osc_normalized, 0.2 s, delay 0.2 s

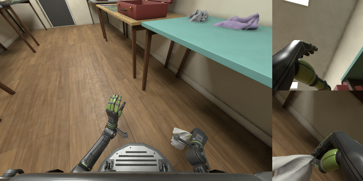R 294 -382 320, 31 -29 -91, 68 -59 42, 0, tips 14 32 124, 22 47 125, 4 48 126, -13 47 122, -28 49 110. L 414 87 530, 85 -40 34, 31 -14 -94, 96, tips 15 10 124, 21 -104 125, 4 -104 125, -13 -105 122, -27 -99 105. Base. Head 0 48. Camera 98 2 973, 67 0 -74, 0 -100 0

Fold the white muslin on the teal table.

[0.000, 0.000, 0.000, 0.000, 0.000, 0.000, 1.00, 0.000, 0.000, 0.000, 0.000, 0.000, 0.000, 0.000, 0.000, 0.000, 0.000, 0.000, 0.000, 0.000, 0.000, 0.000, 0.002, 0.001, -0.002, 0.000, 0.000, 0.000, -1.00, 0.000, 0.000, 0.000, 0.000, 0.000, 0.000, 0.000, 0.000, 0.000, 0.000, 0.000, 0.000, 0.000, 0.000, 0.000, 0.005, 0.019, -0.081, 0.000, 0.000]
